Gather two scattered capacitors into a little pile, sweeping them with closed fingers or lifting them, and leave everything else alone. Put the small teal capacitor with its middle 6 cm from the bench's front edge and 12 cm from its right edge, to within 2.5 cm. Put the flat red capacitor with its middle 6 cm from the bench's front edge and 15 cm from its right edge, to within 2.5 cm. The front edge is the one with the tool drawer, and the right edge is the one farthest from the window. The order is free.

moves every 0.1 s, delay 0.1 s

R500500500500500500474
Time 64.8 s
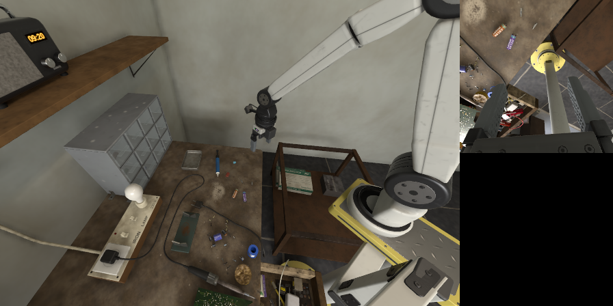C546 R530611367500600500580500560068

R497505501500498500500
R491512504500495500500
R484521507500492500500
R479529510500489500500
R476536511500487500500
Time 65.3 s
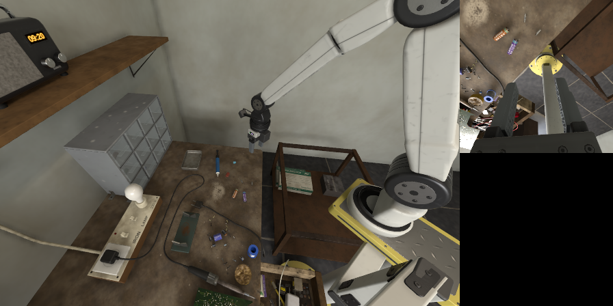C546 R524619370500600500573500568042

R474541512500487500500
R474543512500487500500
R474544512500487500500
R475545511500487501500
R477545510500487501500
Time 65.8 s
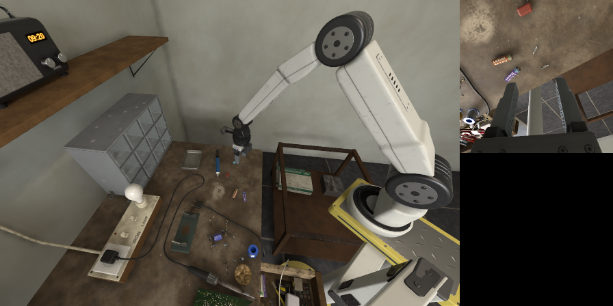C546 R511641376501600500556500583042

R479543510501487500500
R481539509501487500500
R485531506500489501500
R490523504500491501500
R494513503500494500500
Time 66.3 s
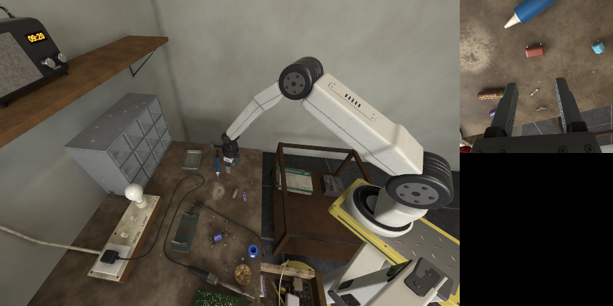C546 R501662380500600500534500594042

R498505501
hold
hold
R499501500
R497507501
R495513502
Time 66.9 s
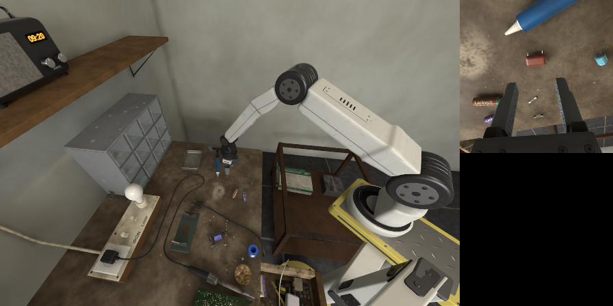C546 R500664381500600500532500595042

R495517501500501500500
R497518501
R498517501
R500514501
R500509500
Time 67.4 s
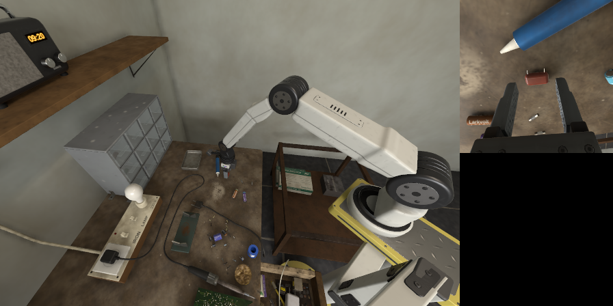C546 R498673381500600500533500594042

R500505500
hold
hold
R500500500500500500460
R500500500500500500460
R500500500500500500460
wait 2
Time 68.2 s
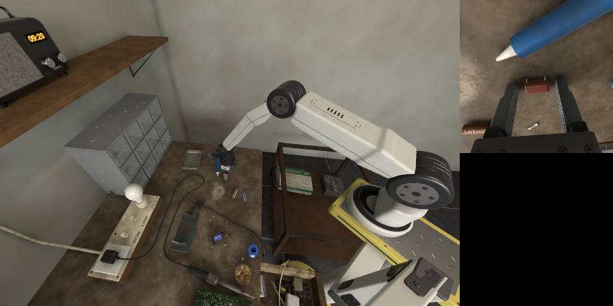C546 R498675381500600500533500594042

R500500500500500500466
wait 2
R500499500
R500493500
R500487500
R500481500
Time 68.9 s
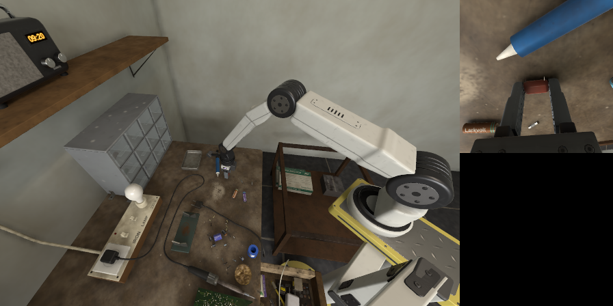C546 R498673381500600500533500594027

R500479500
R500485500
hold
hold
hold
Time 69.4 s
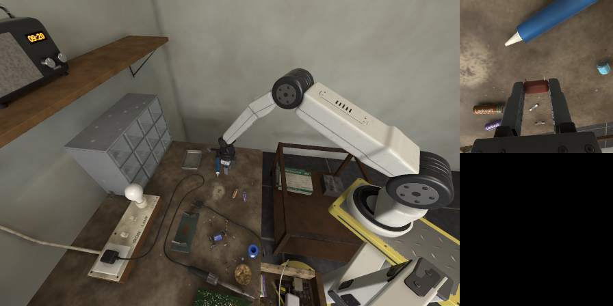C546 R499666381500600500533500594027

R510498504500498500500
R522496508500496500500
R531495511500493500500
R535495512500491500500
R536497512500491500500
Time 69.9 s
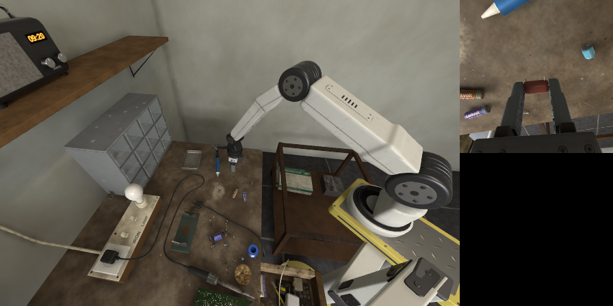C546 R509664385500600500525500597027

R536500513500491500500
R536506513500491500500
R533512511500491499500
R524519508500492499500
R513522505501494500500
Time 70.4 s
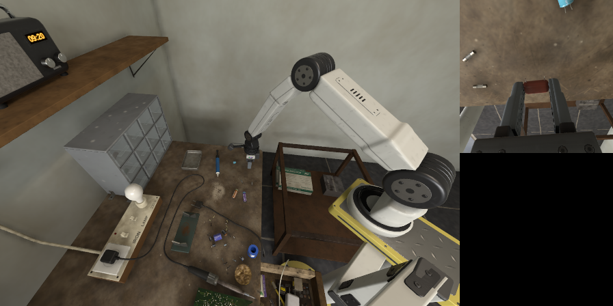C546 R528669391500600500507500600027

R506519502
R502513501500499500500
R500507500
R500503500500500500510
R500500500500500500509
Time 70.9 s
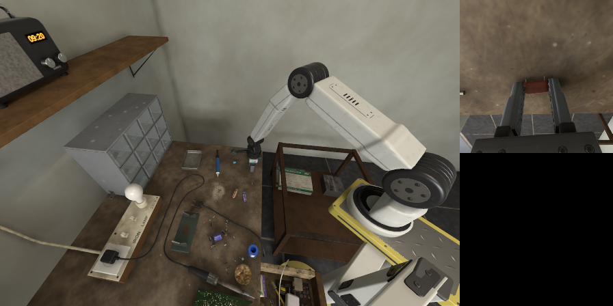C546 R530675392500600500504500600027

hold
R499500500
hold
hold
hold
R500492500
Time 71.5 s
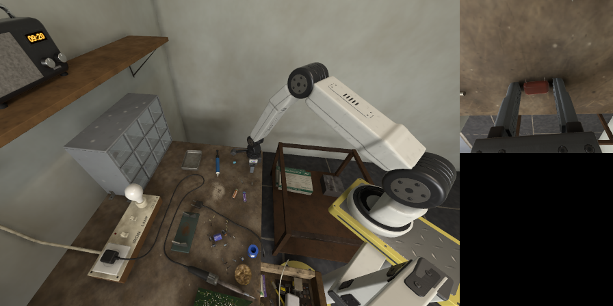C546 R529675392500600500504500600036

R499483501
R495475503500497500500
R490471505500494500493
R480474509500491500500
R472482514500489500500
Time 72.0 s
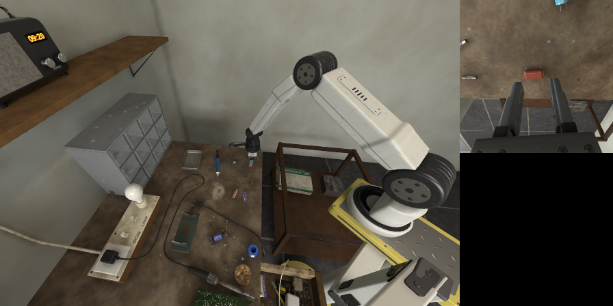C546 R525663394500600500496500600029

R467494516500488500500
R467503516500488500500
R474507512500489500500
R483508508500492501500
R492506504500496501500
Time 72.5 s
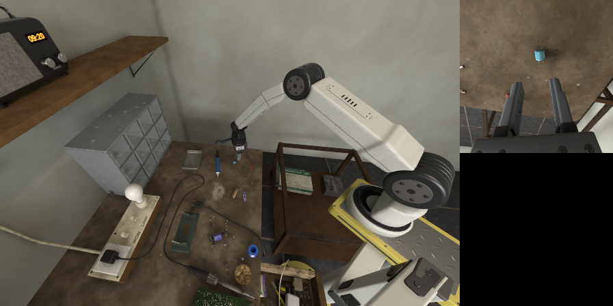C546 R510663402500600500476500597029

R497502502
hold
hold
R498507499
R495514498500499500500
R495517498
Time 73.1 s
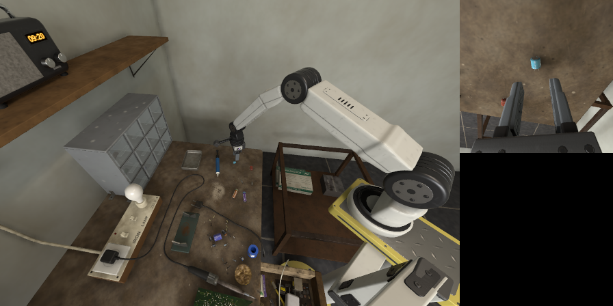C546 R509666402500600500475500597029

R497517499500498500500
R499516500
R500514500500499500500
R500509500
R500505500
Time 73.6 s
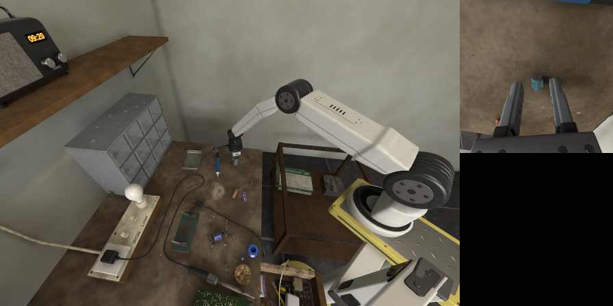C546 R508673401500600500473500596029

hold
hold
R500500500500500500471
hold
hold
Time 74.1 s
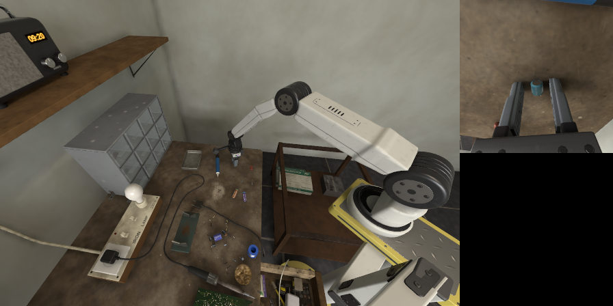C546 R508675401500600500473500596014

hold
R500499500
R500494500
R500487500
R500481500
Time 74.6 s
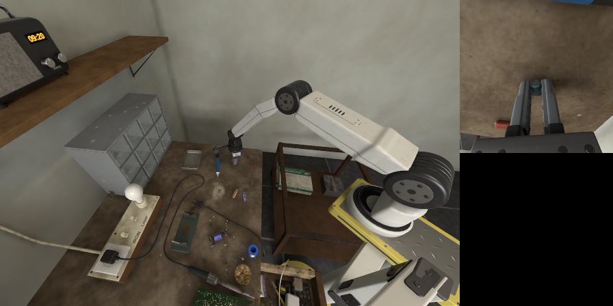C546 R508673401500600500473500596011

R500478500
R500485500
hold
hold
hold
R511498499500493500500
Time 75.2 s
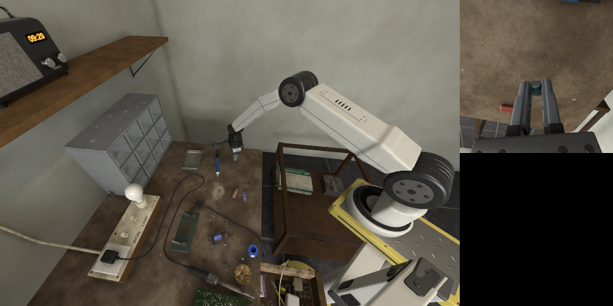C546 R508666401500600500473500596011

R523496498500486500500
R531496499500480500500
R534498499500475500500
R535503498500472500500
R532509498500473500500
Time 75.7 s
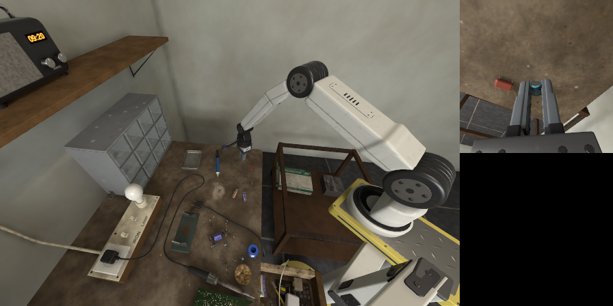C546 R522665401500600500442500582011

R523517498500477499500
R514522499501483499500
R506519500501491500500
R502513500500497501500
R500507500
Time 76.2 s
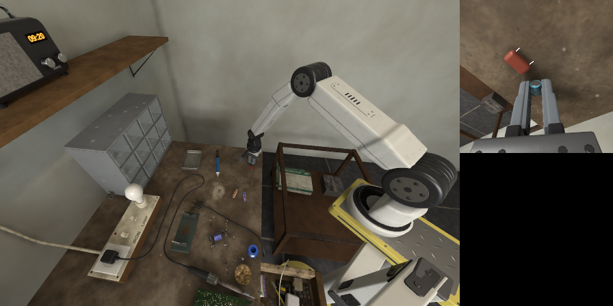C546 R531674400500600500420500560011

R500503500500500500510
R499500500500500500509
hold
R500500500
hold
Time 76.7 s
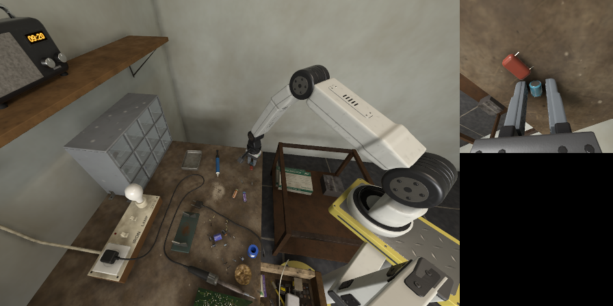C546 R531675400500600500420500559020

hold
R500492501
R501482501
R503472504
R505465506500500500540
R507463510500500500540
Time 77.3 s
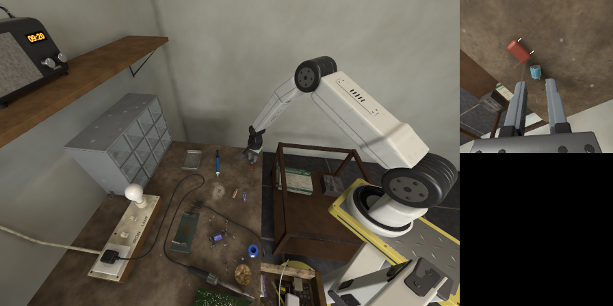C546 R532664401499600500420499560021

R509466512500500499540
R509471512500500499524
R508478510
R505488506
R501496502
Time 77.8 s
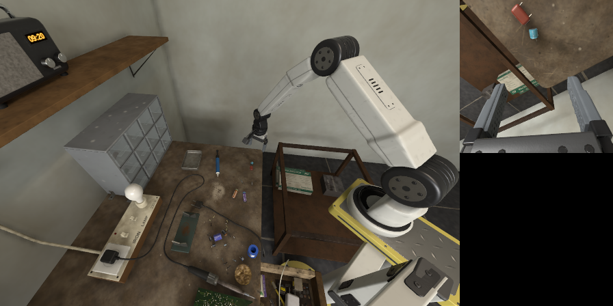C546 R536650407500600500420500560067

hold
hold
hold
hold
hold
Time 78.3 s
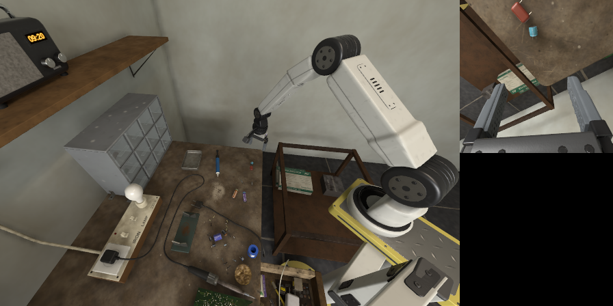C546 R536650407500600500420500560067

hold
hold
hold
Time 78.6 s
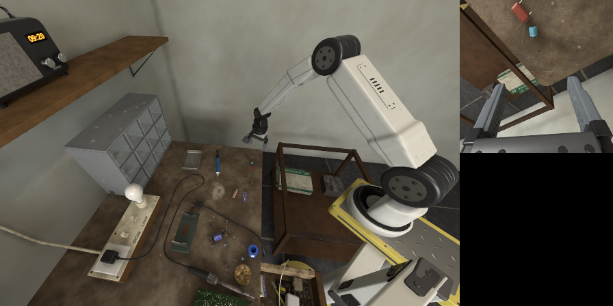C546 R536650407500600500420500560067

hold
hold
hold
hold
hold
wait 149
done
